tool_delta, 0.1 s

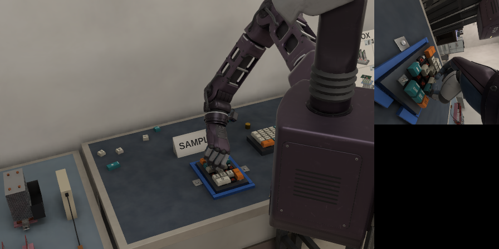R 31 725 958, -45 87 -22, 40 -3 -92, 5, tips 14 25 91, 15 48 92, 5 37 56, -8 34 50, -18 33 45. Base. Camera 758, -2 52 85, 100 4 0

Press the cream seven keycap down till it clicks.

R497500495500500500508t500496500i499508500m500500500r500500501l500500500 B500500500
